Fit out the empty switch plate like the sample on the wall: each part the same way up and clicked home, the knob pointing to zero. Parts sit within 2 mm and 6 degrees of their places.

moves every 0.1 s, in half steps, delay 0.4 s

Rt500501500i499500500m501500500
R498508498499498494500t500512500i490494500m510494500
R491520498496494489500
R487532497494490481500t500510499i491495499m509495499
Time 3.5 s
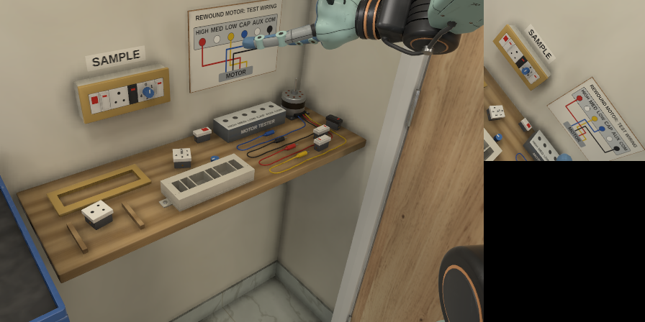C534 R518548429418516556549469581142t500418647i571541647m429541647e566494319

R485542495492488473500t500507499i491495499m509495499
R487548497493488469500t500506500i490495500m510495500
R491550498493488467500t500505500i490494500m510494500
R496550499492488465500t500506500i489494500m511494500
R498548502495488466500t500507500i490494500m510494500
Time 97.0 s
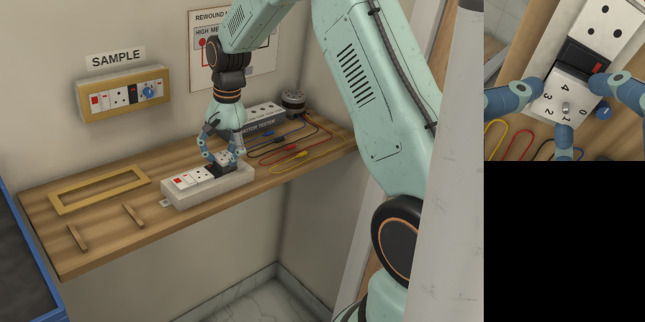C534 R498638458499600500440499580044t500472645i528515646m473515646e529520397

hold
R500502500
hold
hold
Rt500507498i485495496m514495496
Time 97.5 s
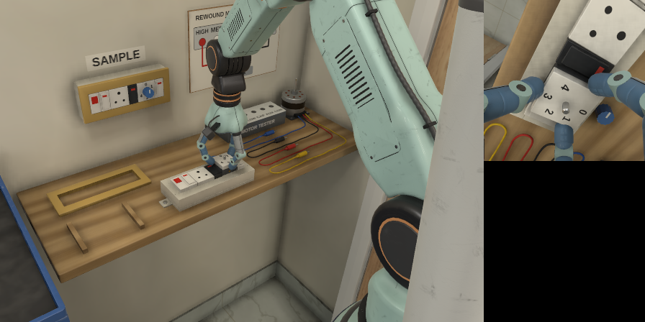C534 R498640458499600500440499580044t500472645i528515646m473515646e529521398

Rt500502499i495498499m505499499
Rt500499500i501500500m499501500
Rt500497500i502501500m497501500
Rt500496500i503502500m497502500
hold
Rt500497501
Rt500497501
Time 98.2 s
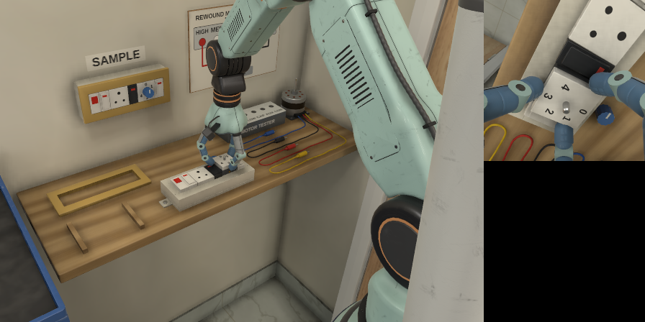C534 R498640458499600500440499580047t500471645i529516647m472516647e529521398

Rt500497501
R500494498t500497500
R500488500t500506500i494497500m505497500
R502484500t500512500i489494500m511494500
R502482500i489494500m511494500
R500488500t500512500i488494500m511494500
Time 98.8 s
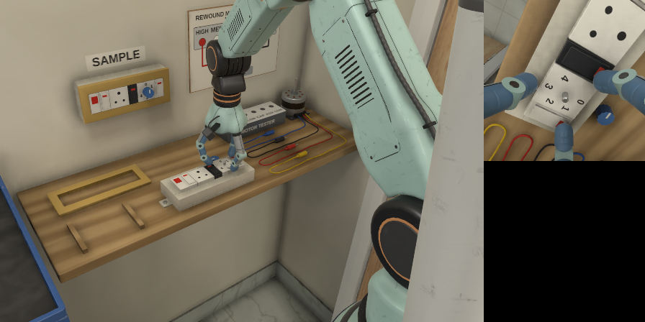C534 R498640458499600500440499580055t500466646i532518647m469518647e529521398

Rt500502500i496498499m503499499
R498500502t500507498i491495496m508495497
Rt500501499i497498499m502499499
Rt500506498i492496497m508496497
Rt500501501i500500501m501500501
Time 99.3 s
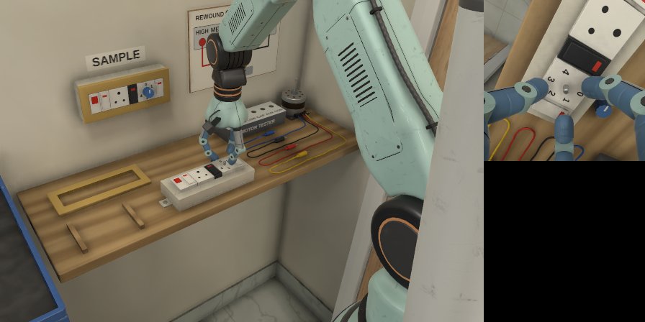C534 R498636457499600501440499580030t500477647i521512647m480512647e529520397

Rt500502499i498499499m502499499
R498502502500500498500t500499501i502501502m498501502
R498510502t500503499i497498499m503498499
R498518500t500507498i491494496m509495496
R500524500t500501500i499499500m501499500
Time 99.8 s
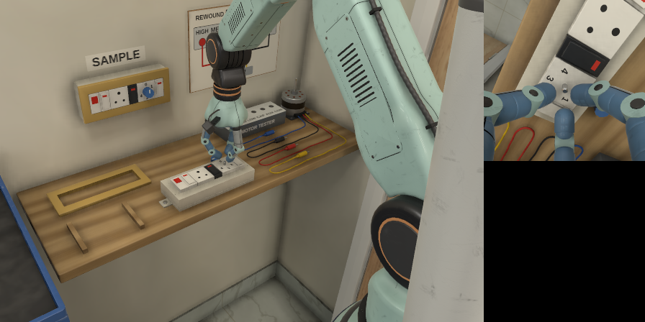C534 R498636458499600500440499580014t500484645i512507644m487508644e529520397

R500526500t500497502i505503503m496502503
R500524500
R500520500m496502502
R500520500t500496502m496502502
R500520500i505503502m495502502
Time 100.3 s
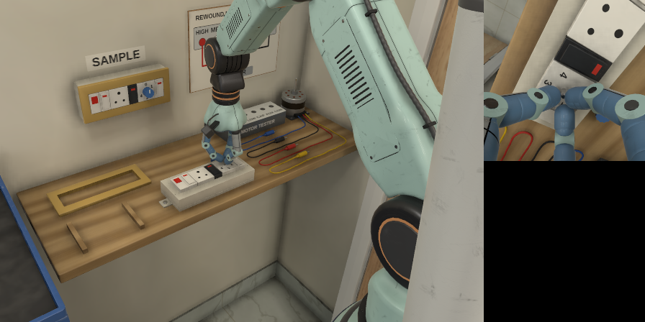C534 R497640458500600500440500580005t500488644i508504643m491505643e528522399

Rt500495503i506503503m494503503
Rt500494503i507504503
R500516500t500487503i513507503m487507503
R494498499500504500500t500472502i526515502m474514502
R485478495500508500500t500455501i541523500m460523500
R457466489500518500500t500449496i549528494m451528494
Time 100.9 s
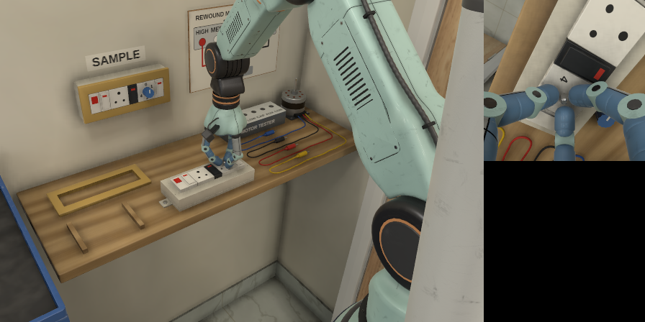C534 R497641458500600500440500580011t500486645i511507645m489507645e528523399

R431466484500530500500t500465497i541523494m461522495
R416480481502536500500t500475500i525515499m475514499
R414494480502536500500t500489502i509505502m491505502
R414500480500538502500t500495501i500500503m500501503
R414500480500538502500i497498502
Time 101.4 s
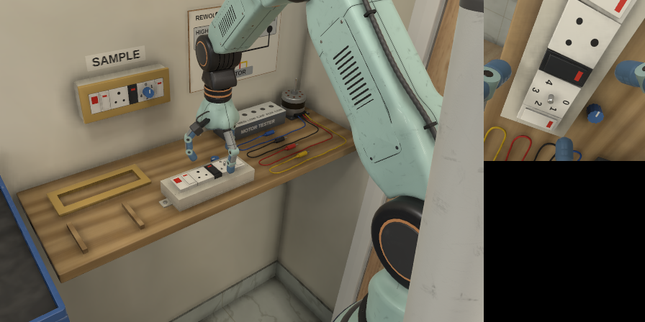C534 R491636456500600500448500585112t500436645i555532645m445532645e527521397

R414500480500538500500t500501500m502499501
R412502480500538500500
R412502480500538502500i499500501
R414500480500538502500
R412500480500538502500
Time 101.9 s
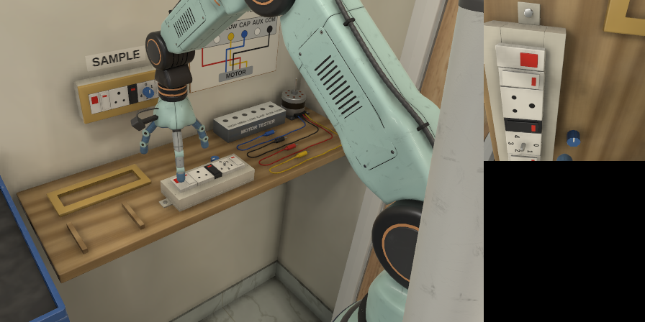C534 R468635450500600501481499598142t500419646i570540646m430541646e517525394

R414502480500536502500
R418510479500536502500
R424520481500534500500
R444534487500524500500
R466546493502514502500
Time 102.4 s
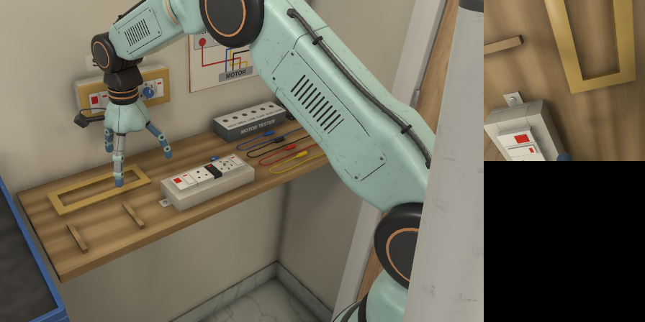C534 R444635444500600500517500599142t500420646i569540647m431540646e505535393

R487546499
R498542498500502502500
R500526500
hold
hold
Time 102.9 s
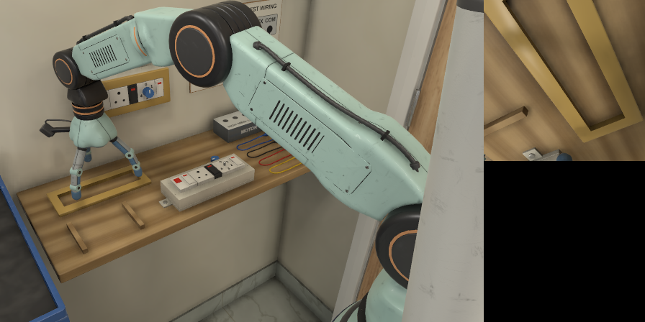C534 R429643441501600501538499592142t500420646i569540647m431540646e495549393

hold
R502512500500498500500
R503522497
R503526497
R502522498
R500514500
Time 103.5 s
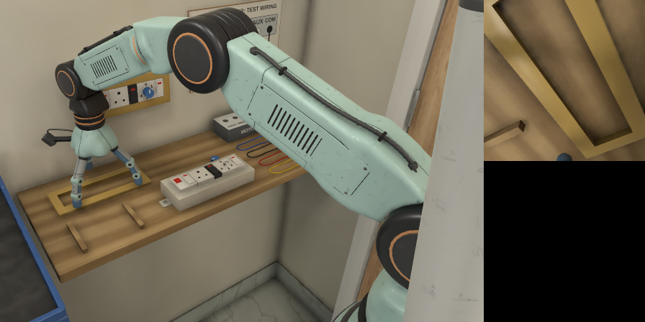C534 R429647441500600500539500592142t500420646i569540647m431540646e494552393

hold
hold
Rt500506501i496497500m505497501
Rm505497500
Ri496497500
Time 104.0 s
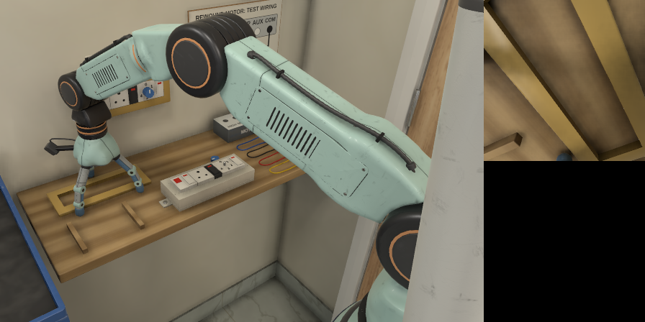C534 R429652440500600500538500592142t500420646i569540647m431540646e493554394

Rt500505500i496498500m504498500
Ri496498500m504498500
R502504500500500498500t500504500i495497500m504497500
Rt500504500i495497500m504497500
R500504500t500504500i494497500m505497500
Rt500504501i494497501m505497500
Rt500504501i493496501m505497500
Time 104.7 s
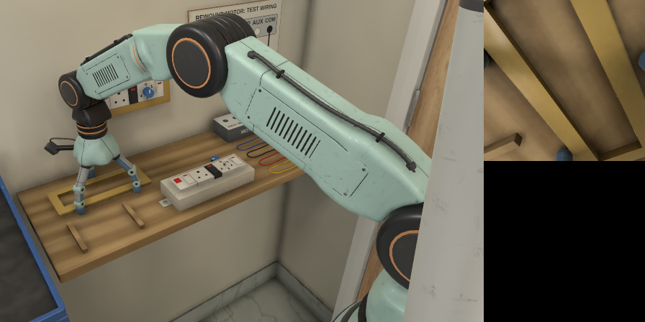C534 R429652440500600500538500592131t500425646i564537646m437536647e494554394

Rt500505501m505497501
Ri494496501m505497500
Rt500505500i498499501m501500500
Rt500505500
Rt500505500
R500504500t500504501i491495502m508496501
Rt500509502i484491502m516491501
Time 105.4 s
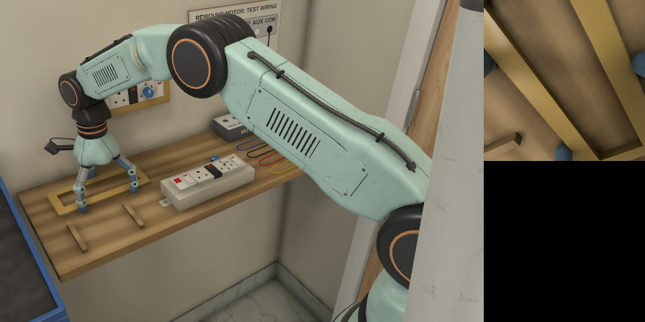C534 R429652440500600500538500592119t500431646i560534646m444531646e493554394

Rt500514501i477487501m522488500
Rt500514501
hold
hold
hold
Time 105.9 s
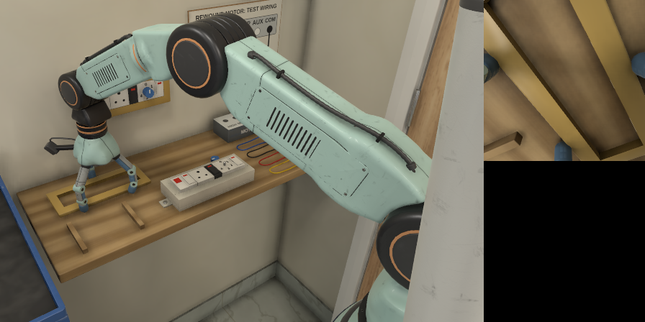C534 R429652440500600500538500592113t500434647i559534646m447528647e493554394

hold
R500484500
R500460500
R506434501
R519426502
R548436506m515501499
